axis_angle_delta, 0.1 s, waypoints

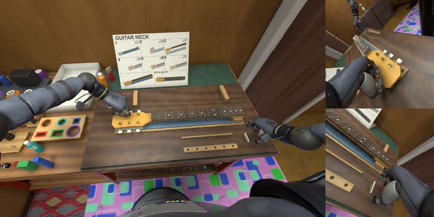R 334 -457 906, 0 0 -100, 100 -9 0, 36, tips 15 11 125, 15 82 126, 6 43 74, -10 40 66, -22 39 60. L 531 131 905, -1 -2 -100, 37 93 -2, 4, tips 17 -33 107, 18 -60 108, 7 -43 74, -10 -40 66, -21 -40 59. Base. Head -9 54. Camera 123 -12 1491, 58 -9 -81, -16 -99 0

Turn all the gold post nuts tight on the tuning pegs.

right position: 0.0 0.1 0.1; rotation: 0.59 -0.08 0.80 0.3; gripper: 3.6; thumb: 0.0 0.0 0.0; index: 0.0 0.0 0.0; middle: 0.0 0.0 0.0; ring: 0.0 0.0 0.0; little: 0.1 -0.1 -0.1
left position: -0.1 0.0 0.0; rotation: -0.32 0.20 -0.93 0.5; gripper: 0.3; thumb: 0.0 0.3 0.0; index: 0.0 0.4 0.0; middle: 0.0 0.0 0.0; little: 0.0 0.0 0.0
base: 0.0 0.0 0.0
head: 0.8 0.0
